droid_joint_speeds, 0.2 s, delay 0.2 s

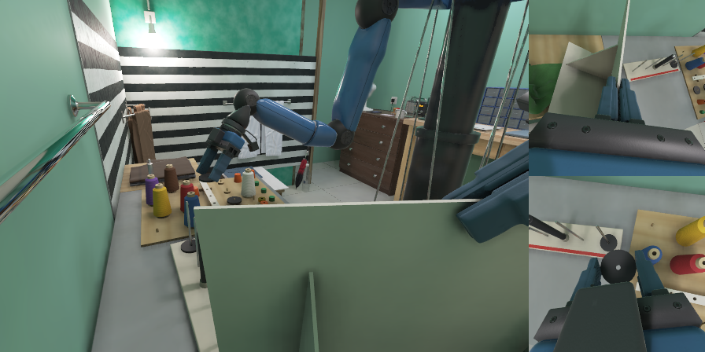R joints 32 6 110 16 -81 -25, 536 -425 194, 61 -6 -79, -8 -100 1, 53. L joints 5 38 85 40 -95 147, 710 133 353, 41 -60 -69, -70 -69 18, 7. Torso joints 760. Base. Camera 937 132 443, -70 -62 -36, -67 74 2

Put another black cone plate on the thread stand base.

[-0.54, 0.25, -0.40, -0.44, 0.23, 0.64, 0.55, 0.00, 0.00, 0.00, 0.00, 0.00, 0.00, 1.00, 0.000, 0.000, 0.000, 0.00]
